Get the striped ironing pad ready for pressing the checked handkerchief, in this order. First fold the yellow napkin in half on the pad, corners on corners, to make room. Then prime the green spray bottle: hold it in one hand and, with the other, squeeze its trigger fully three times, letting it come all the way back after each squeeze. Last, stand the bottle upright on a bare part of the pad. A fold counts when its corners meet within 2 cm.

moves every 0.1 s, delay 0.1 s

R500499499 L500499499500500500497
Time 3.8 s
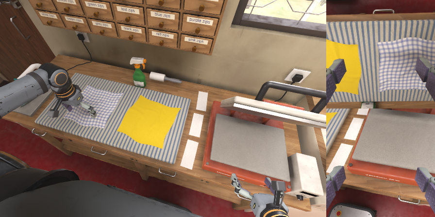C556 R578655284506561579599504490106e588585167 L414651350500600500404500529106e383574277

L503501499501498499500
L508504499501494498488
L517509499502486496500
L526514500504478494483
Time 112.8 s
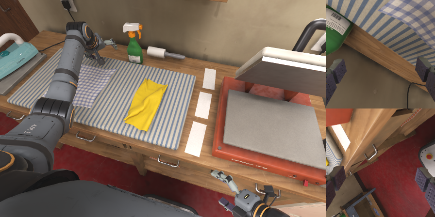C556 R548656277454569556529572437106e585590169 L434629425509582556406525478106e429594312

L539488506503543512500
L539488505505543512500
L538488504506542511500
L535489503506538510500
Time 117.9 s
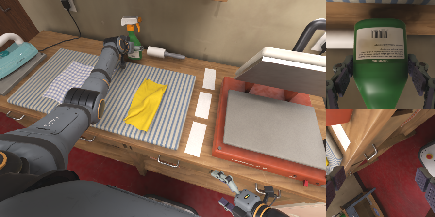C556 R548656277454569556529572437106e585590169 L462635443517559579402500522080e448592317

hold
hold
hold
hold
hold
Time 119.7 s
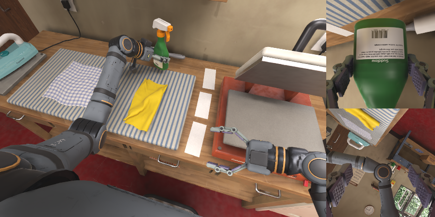C556 R539611302413535534481540410088e594611206 L502623405564559549440499580080e448610299

R523457542474506523500 L538498422499530500500
R518468532479505518500 L534499420499529500500
R512478522485503513500 L531500419499529500500
R507487512 L527501417499529499500
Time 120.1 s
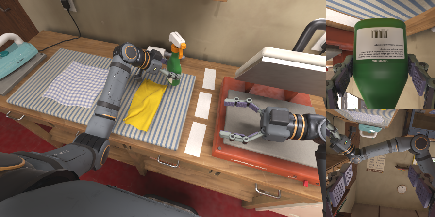C556 R546598315407522531470506405088e593614222 L515623380576560526469498595080e450616290

L523501416499529499500
L519501415499529499500
R500499499500501500500 L516501416499529499500
L513501423499527499500
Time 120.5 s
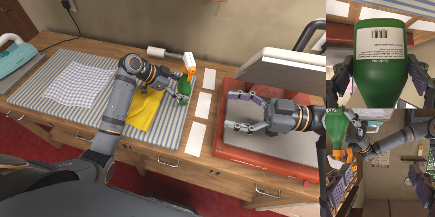C556 R548596318407519531469500405088e593614225 L523624353580560501500498600080e456621279

L510501433499523499500
R499499499 L506500448499518499500
L503499463499512499500
L501499478498507499500
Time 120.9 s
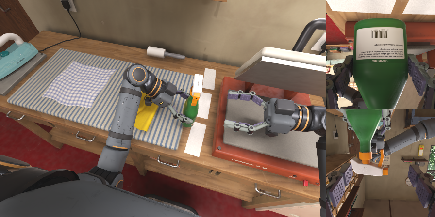C556 R548596318407519531468500405088e593614225 L526624332578560482524498597080e462622270

L500499489498504499500
hold
hold
hold
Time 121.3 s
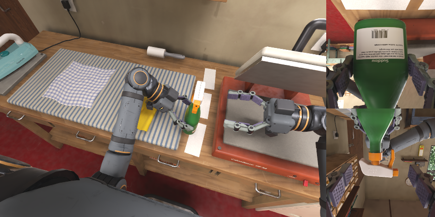C556 R548596318407519531468500405088e593614225 L526625329578559477529500596080e463622269

hold
hold
R498498499
hold
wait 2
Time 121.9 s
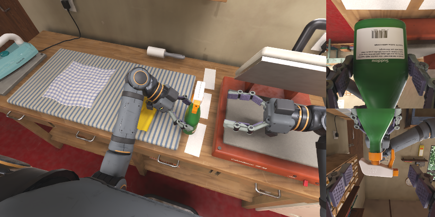C556 R547596318407519531468500405088e592614225 L526625329578559477529500596080e462622269

R499499498
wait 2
R493501501
R486503504
R474506508
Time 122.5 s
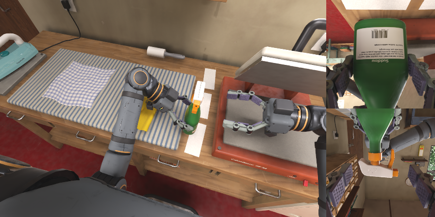C556 R546596319407519531468500405088e590616226 L526625329578559477529500596080e462622269

R465509511
R459510513
R459509513
R463507511
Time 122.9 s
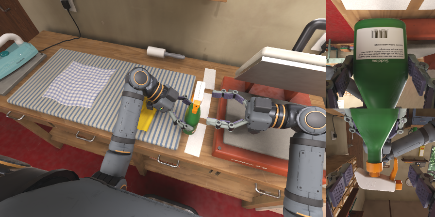C556 R534600323407518531468500405088e571622232 L526625329578559477529500596080e463622269

R469506509
R477504506
R485502504
R492500501
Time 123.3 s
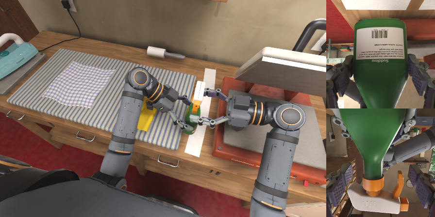C556 R525602326407519531468500405088e557624237 L526625329578559477529500596080e463622269

R496500500
hold
hold
hold
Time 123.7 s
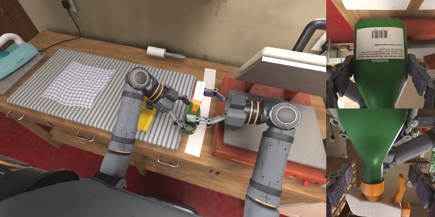C556 R524602326407519531468500405088e555624237 L526625329578559477529500596080e463622269

R500499499500500500460
R500499499500500500460
R500499499500500500460
R500499498500500500460
R500498498500500500461
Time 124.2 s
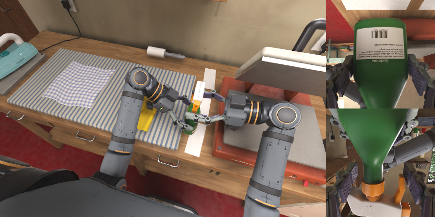C556 R524602326407519531468500405062e555624237 L526625329578559477528500596080e463622269

hold
hold
hold
hold
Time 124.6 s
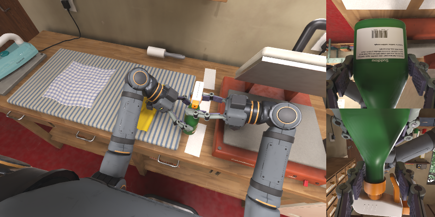C556 R525602326407519532468501405048e555624237 L526625328578558477529499596080e462623269

hold
R498499498499500500532
hold
hold
hold
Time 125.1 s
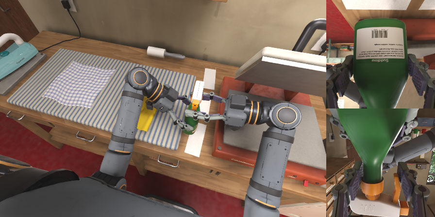C556 R524602326407519532468501405065e555624237 L526625329577559476529501596080e463622269

hold
R500499498
hold
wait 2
R500499499500499500460
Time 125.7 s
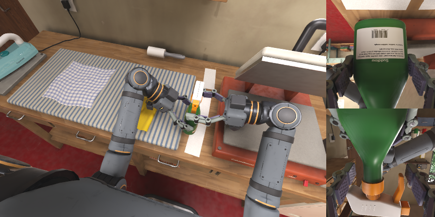C556 R524602326407519532468500405080e555624237 L526625329578559477529500596080e463622269

R500499499500499500460
R500499499500500500460
R499499499500500500460
R499499499500501500469
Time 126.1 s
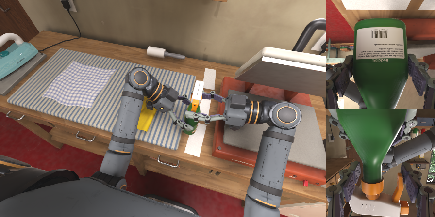C556 R525602326407520531468500405057e555624237 L526625329577559476529501596080e463622269

hold
hold
hold
hold
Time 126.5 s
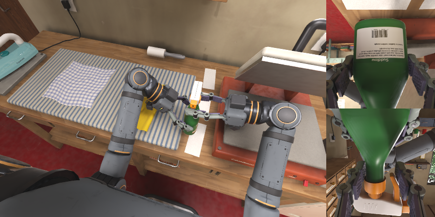C556 R525602326407520532468501405048e555624237 L526625328578558477529499596080e462623269

hold
R499498497499499501533
hold
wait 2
R500499500
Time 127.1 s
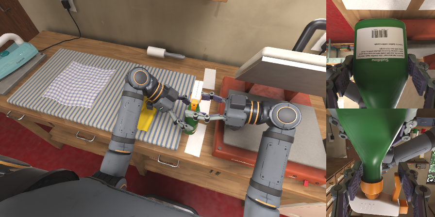C556 R524602326407519531469500405067e555624237 L526625329577559476529501596080e463622269

hold
hold
hold
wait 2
R500499499500500500460
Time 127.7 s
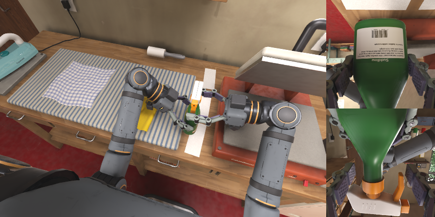C556 R524602326407519531469500405081e555624237 L526625329578559477529500596080e463622269

R500499499500500500460
R500499499500500500460
R499499498501500500462
hold
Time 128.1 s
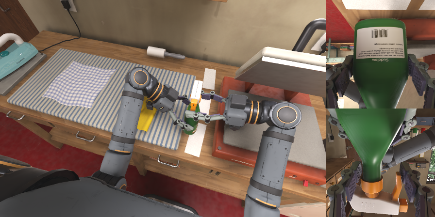C556 R525602326407519531469500405055e555624237 L526625329578559476529501596080e463622269

R499499498500500500500
hold
hold
R499499498
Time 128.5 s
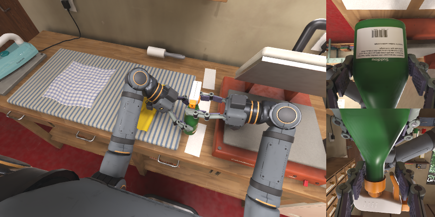C556 R525602326407519531468501405048e555624237 L526625328578558477529500596080e462623269

hold
hold
R499499497499500500532
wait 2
R500499500
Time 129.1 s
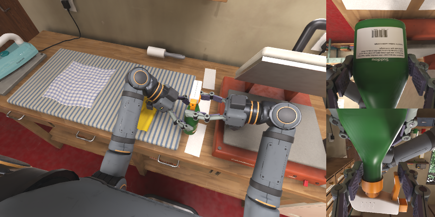C556 R524602326407519531468501405066e555624237 L526625329577559476529501596080e463622269

hold
hold
hold
hold
R506498496
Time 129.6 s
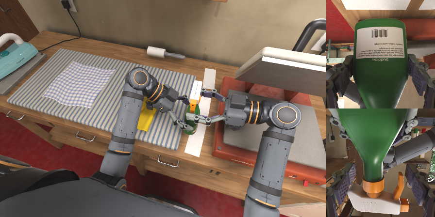C556 R524602326407519531468500405080e555624237 L526625329578559477529500596080e463622269

R514496494
R529493489
R541491485 L499498500500499500500
R550489482 L497497505500495501500
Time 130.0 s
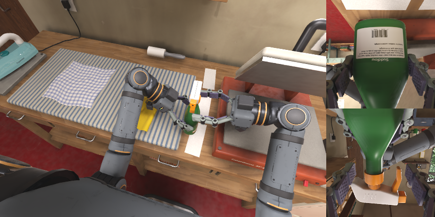C556 R532600324407520531468500405080e568623234 L526625329578559477528500596080e463622269

R551489482 L494497511500490502500
R542490485 L490496520501483504500
R530492489 L486495528501477504500
R516495493 L481494533501473504500
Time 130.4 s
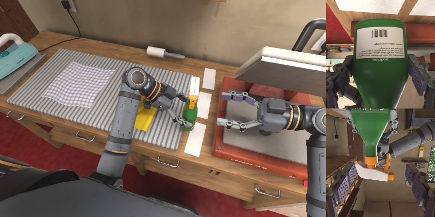C556 R547597319407520531468500405080e590615226 L523624335578562490513500599080e459623269

L479493536500470504500
L476493536500469503500
L475493535500469502500
L473493535501469501500
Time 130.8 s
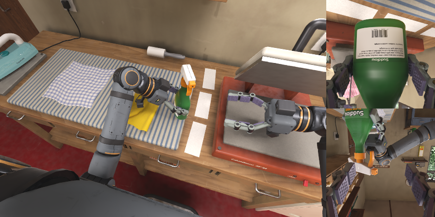C556 R549597318407519531468500405080e594613224 L517623347575565516478501598080e453624269

L471493534501469501500
L468493533501469501500
L466494532500469500500
L463495532501469500500
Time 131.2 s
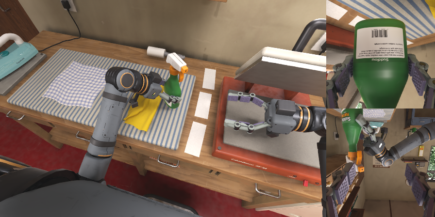C556 R549597318407519531468500405080e594614224 L507621358564566540446501584080e447624268

L460496531501469500500
L457497529501469501500
L455498527501469501500
L453499525501469500500
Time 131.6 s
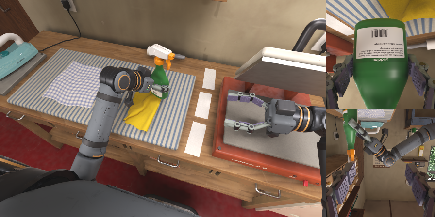C556 R549597318407519531468500405080e594614224 L494621368546566560421501561080e441623268

L451501524501469500500
L449502522501469501500
L447503520501469501500
L446503518502468501500
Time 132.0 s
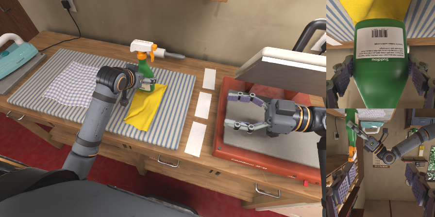C556 R549597318407519531468500405080e594614224 L478622376523566572405501530080e435622269

L445504516502468501500
L444504514502469501500
L445505512502470501500
L453508509503475501500
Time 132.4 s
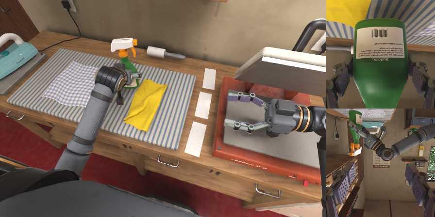C556 R549597318407519531468500405080e594614224 L460625382497565576400501495080e431620271

L463511506503480501500
L477516502502487501500
L488518500
L495521499
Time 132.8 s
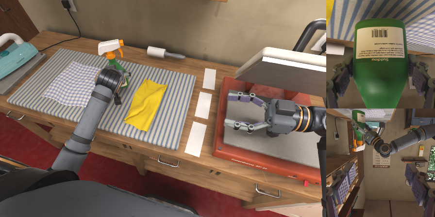C556 R549597318407519531468500405080e594614224 L451630384483563576403500478080e430620270

L498520498
L499516498
L500510498
L500505498
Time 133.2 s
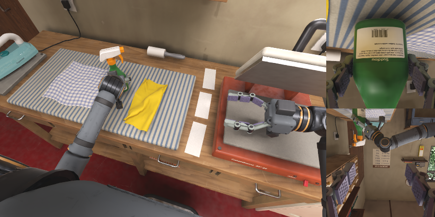C556 R549597318407519531468500405080e594613224 L450637384482563575403500477080e431621267

hold
hold
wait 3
R501499498
hold
